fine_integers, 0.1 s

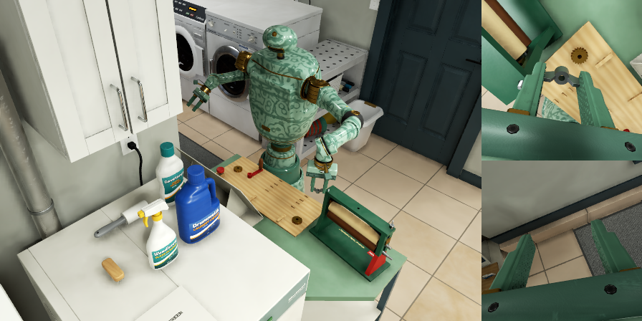R 240 -531 875, 74 -16 -65, -21 -98 1, 62. L 497 573 1064, 1 0 -100, 54 -84 0, 35. Base. Camera 1540 1156 2098, -57 -55 -61, -70 71 1
23952,-53062,87535,27556,-2872,12689,6190,49669,57292,106434,30157,8779,219,3455,0,0,0

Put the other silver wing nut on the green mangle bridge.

23965,-53060,87532,27560,-2875,12676,6190,46036,58893,107810,29715,10228,9,0,4,-7,-2
